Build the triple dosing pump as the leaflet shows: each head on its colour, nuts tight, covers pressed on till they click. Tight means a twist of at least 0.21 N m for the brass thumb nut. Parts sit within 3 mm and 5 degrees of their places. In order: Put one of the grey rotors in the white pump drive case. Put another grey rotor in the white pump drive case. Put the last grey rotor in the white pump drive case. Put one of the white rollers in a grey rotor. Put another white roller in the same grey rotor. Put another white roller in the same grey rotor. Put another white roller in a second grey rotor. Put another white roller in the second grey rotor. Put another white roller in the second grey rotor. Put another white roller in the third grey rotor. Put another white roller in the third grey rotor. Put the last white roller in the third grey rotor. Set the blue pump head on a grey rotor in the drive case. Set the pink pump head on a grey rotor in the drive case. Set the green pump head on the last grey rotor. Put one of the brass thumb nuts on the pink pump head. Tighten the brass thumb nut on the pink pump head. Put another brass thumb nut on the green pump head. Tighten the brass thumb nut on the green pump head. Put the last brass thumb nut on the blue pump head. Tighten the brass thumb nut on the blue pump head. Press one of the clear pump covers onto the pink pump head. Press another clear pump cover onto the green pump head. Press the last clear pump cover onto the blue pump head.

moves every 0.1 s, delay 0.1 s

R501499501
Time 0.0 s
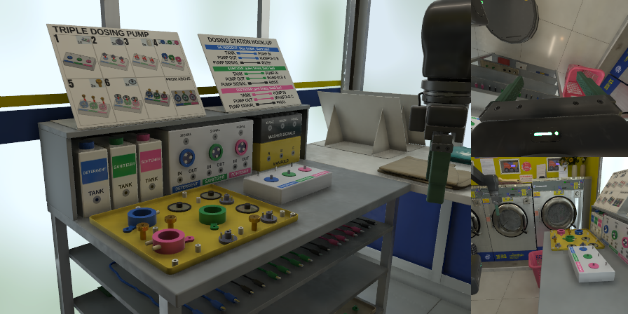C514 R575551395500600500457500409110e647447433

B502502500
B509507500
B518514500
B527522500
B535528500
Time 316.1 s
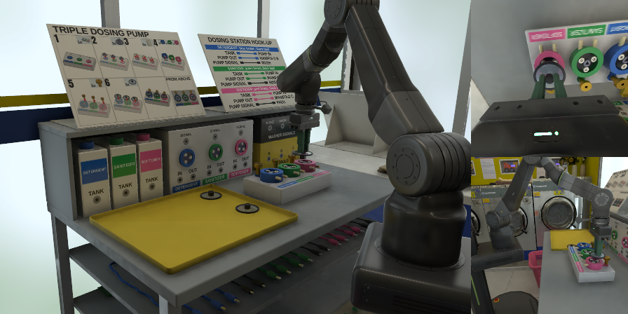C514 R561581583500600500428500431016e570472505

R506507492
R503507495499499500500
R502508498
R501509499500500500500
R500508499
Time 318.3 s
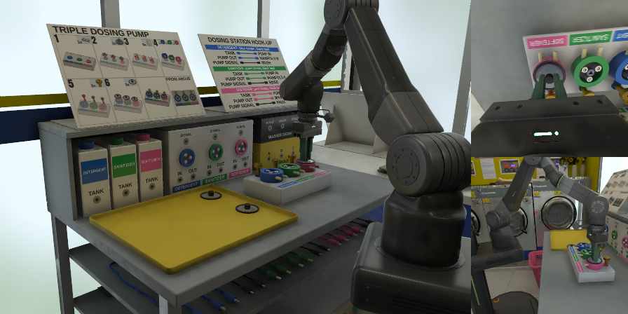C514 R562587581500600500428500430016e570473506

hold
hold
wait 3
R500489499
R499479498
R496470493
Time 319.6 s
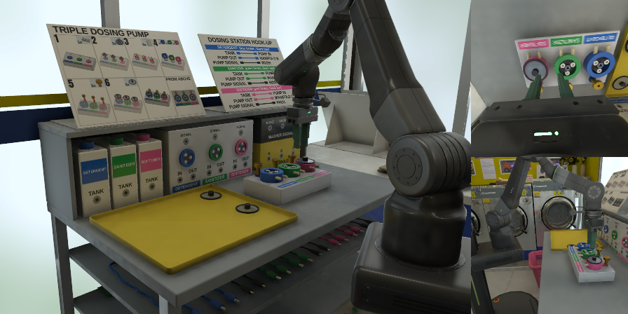C514 R553574569500600500428500430032e567463492

R465509456
R465510456
R466512456
R466513457
R467516458
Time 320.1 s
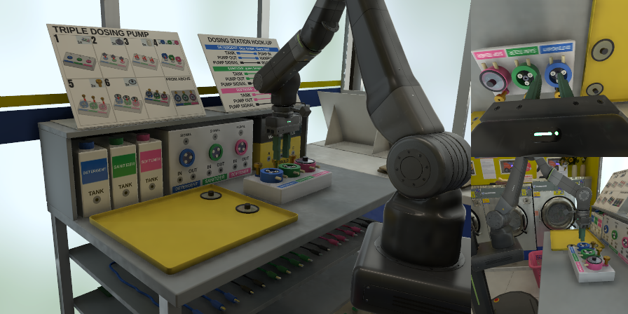C514 R534580546500600500428501431032e559459481

R467519458
R468522459
R470524461
R474526467
R479525473
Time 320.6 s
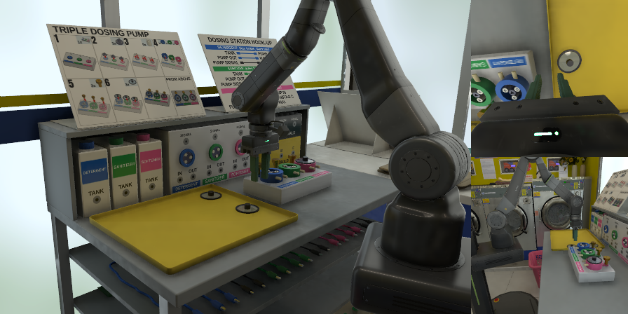C514 R518590527501600500428501431032e550461475

R486520481
R492513488
R497506494
hold
hold
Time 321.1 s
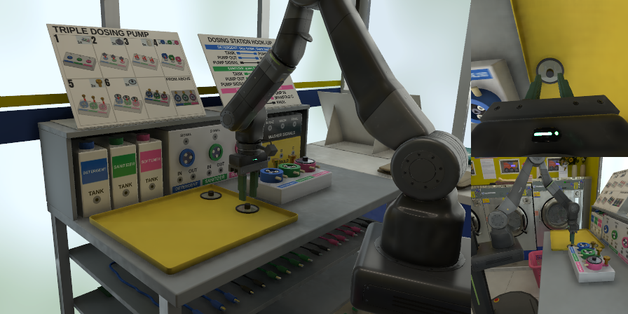C514 R511599518500600500428500431032e542465474

hold
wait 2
R500500500
R500500500500501500500
hold
hold
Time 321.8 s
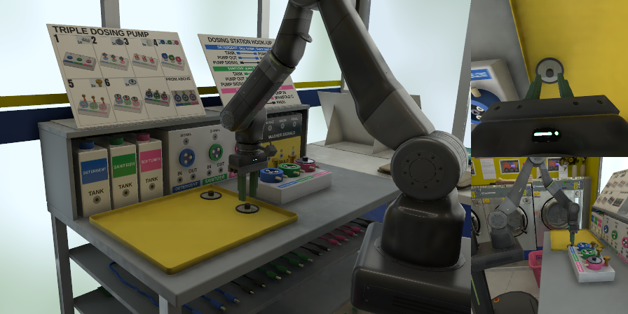C514 R511600518500600500427500431032e541465475

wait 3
R501506499
R502513498
R501515498
R500512499
R501507499
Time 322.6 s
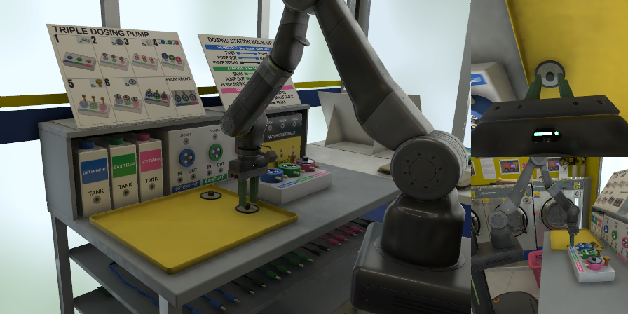C514 R511604518500600500427500431032e539467476

hold
hold
R501499500500500500475
hold
hold
R500499499
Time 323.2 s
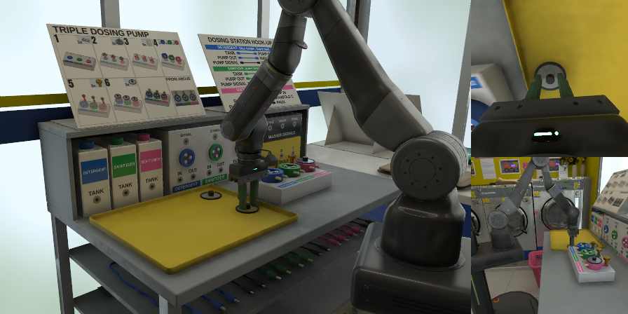C514 R512606518500600500427500431032e538468477

hold
hold
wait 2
R501490499
R501479500
R504465504
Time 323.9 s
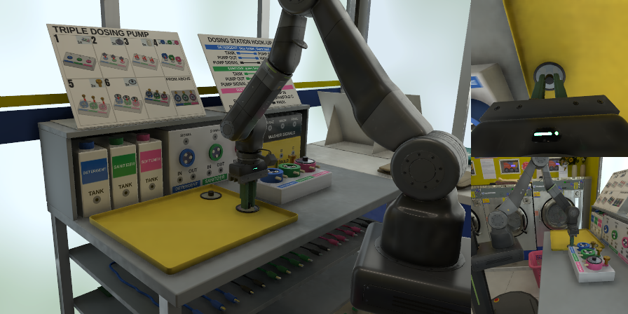C514 R511603518500600500427500431017e540466475

R507457510
R515460521
R522470531
R528482540
R531490544
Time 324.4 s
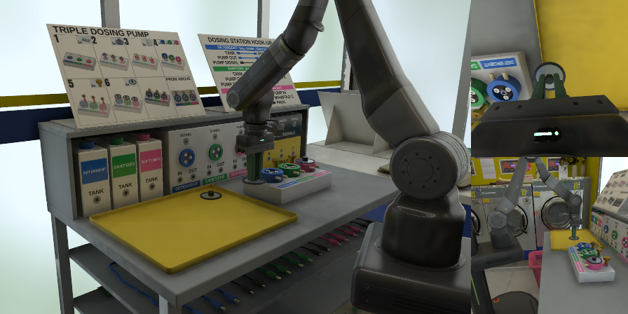C514 R519585529500600500427500431017e553459476

R531494545
R531494545
R532494545
R531494544
R528495540
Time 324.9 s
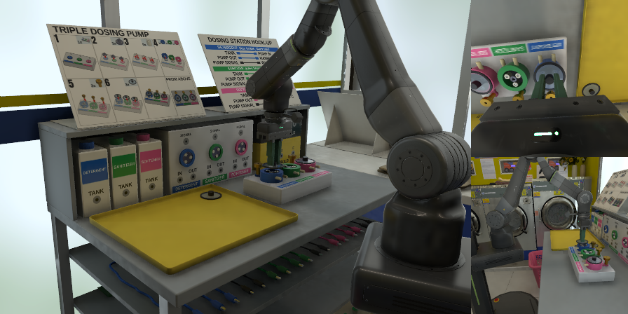C514 R534582551500600499427500431017e559462486

R524495534
R518496524
R511497515
R505498507
hold
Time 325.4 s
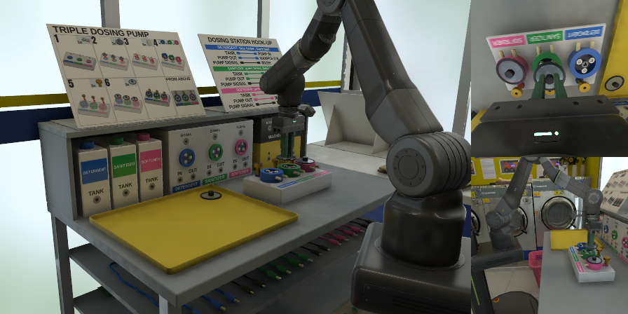C514 R545580567500600500427500431017e563466495

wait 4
R500499498
hold
hold
R501499498
hold
hold
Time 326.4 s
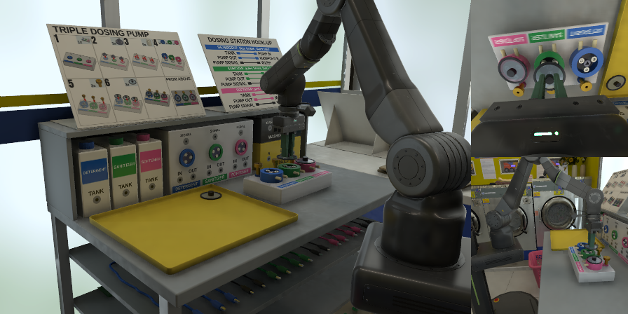C514 R545580568500600500427500431017e563466495

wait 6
R503502495
R506506492
R506508493
R503508496500499501500
R501508497
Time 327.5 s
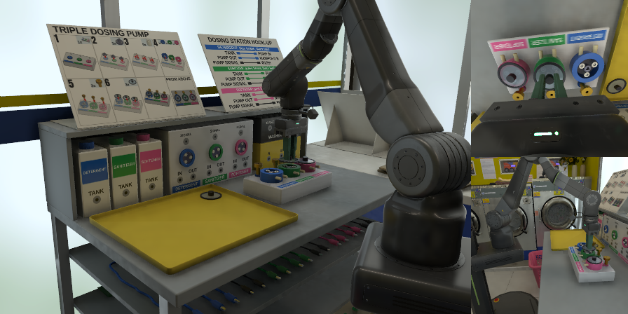C514 R547583566500600500427500431017e564466495

R501508498500500500500
R501507499
R500506499
R500504499
R500504499
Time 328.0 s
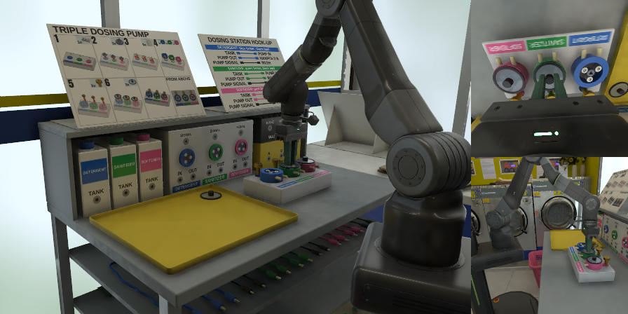C514 R547587565500600500428500431017e563468497

R500505499
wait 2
R500502499
R500499499
R500498499
hold
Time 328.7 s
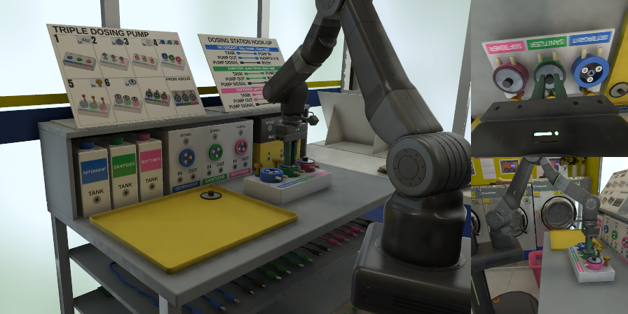C514 R547587565500600500428500431017e563468497

R500497499
hold
hold
R500498499
R500499499500500500515
R501499499500500500509
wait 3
R500499498
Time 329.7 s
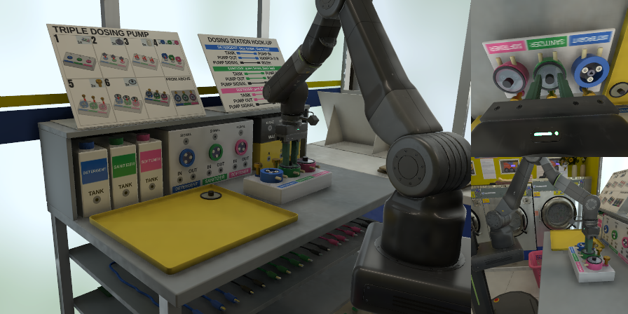C514 R547587565500600500428500431030e563468497

hold
hold
hold
R501490499
R499480498
R494471496
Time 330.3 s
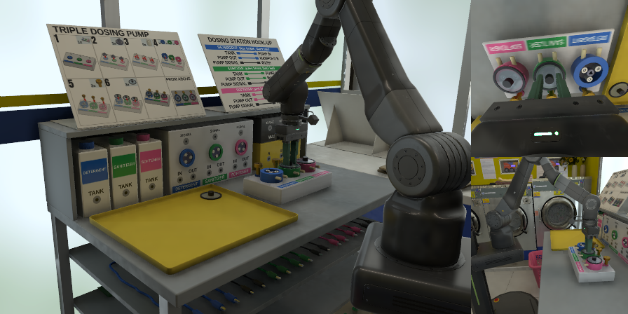C514 R547584565500600500428500431026e564466495

R486469494500500500507
R473479490
R462493487
R453505484
R450510482
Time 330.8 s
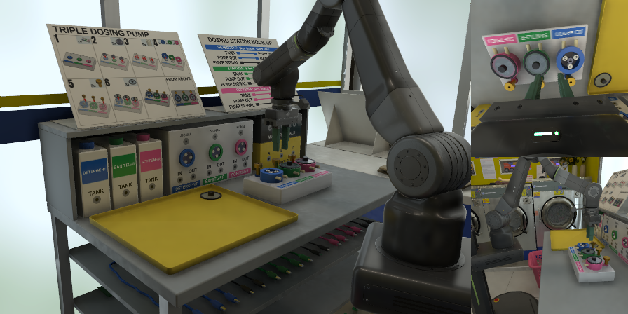C514 R533575561500600500428500431033e558464489

R450513482
R451515482
R452518483
R452520483
R453523483
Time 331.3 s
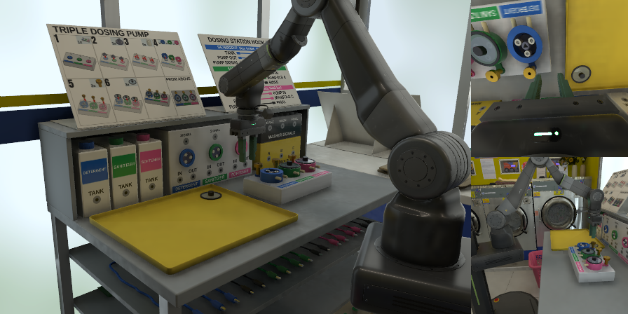C514 R509582553501600499428500431033e546469488

R456526484
R463527486
R469525489
R479519492
R488513495
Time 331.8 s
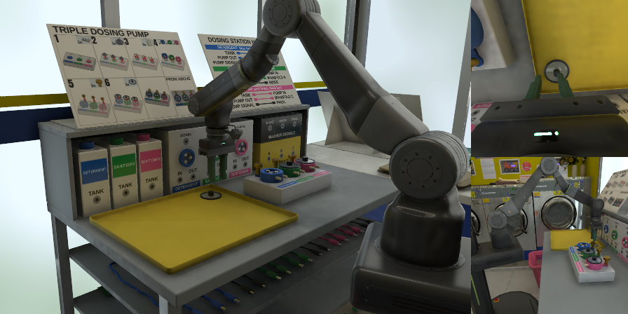C514 R486597546501600499428500431033e530482488

R495506497
hold
hold
hold
hold
hold
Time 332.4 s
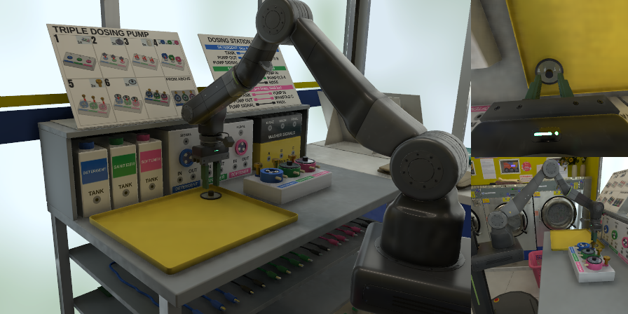C514 R484600545500600499428500431033e528483488

R501498500
hold
R501499500
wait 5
R501506498
R501513498501500501500
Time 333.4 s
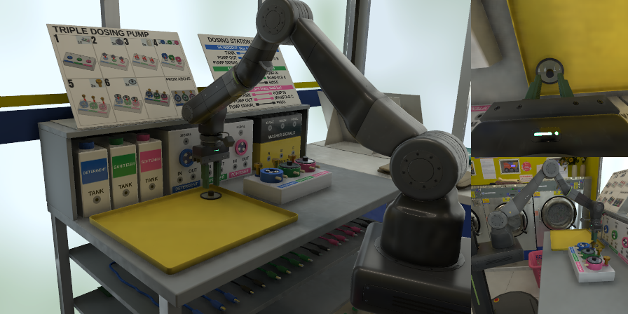C514 R484600545500600500428500431033e529483488

R500515499
R500512499
R501507499
hold
R501499499
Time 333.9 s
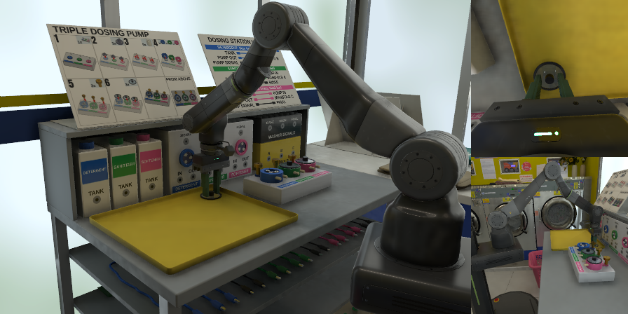C514 R484606545499600500428500431033e527486489

R500499499500500500475
hold
hold
hold
hold
hold
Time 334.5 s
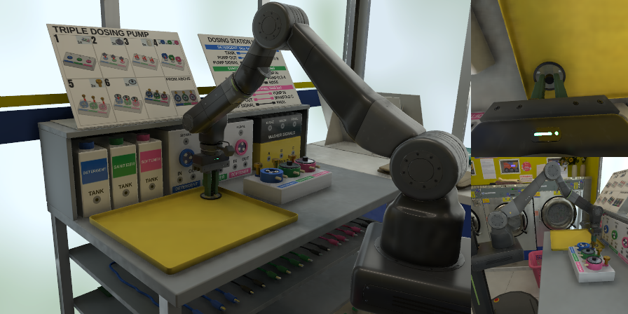C514 R484606545500600500428500431017e527486489

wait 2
R501490499
R502479499
R505465500
R511457501
R524457503
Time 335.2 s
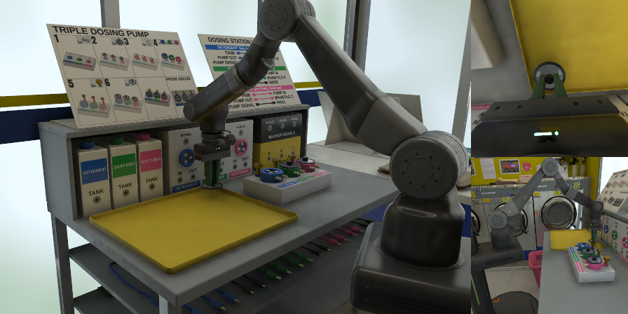C514 R485596545499600500428500431017e530481487

R537465505
R546476507
R551484508
R553488509
R552489508
